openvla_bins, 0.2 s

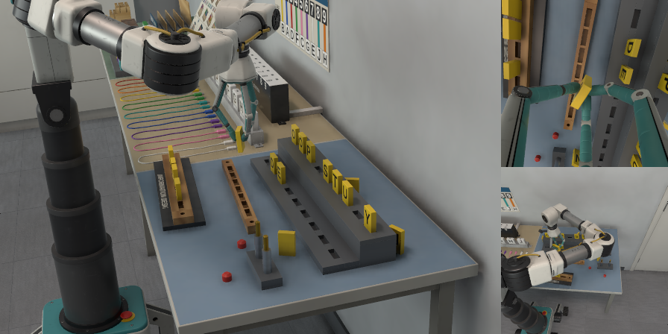R -22 -74 1729, 5 90 42, 99 2 -14, 7, tips 0 -13 199, 5 7 197, -6 7 197. Base. Camera 813, -6 -91 -42

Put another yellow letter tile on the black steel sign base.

93 140 109 127 109 122 0 128 128 128 128 128 128 128 128 128 128 128 128
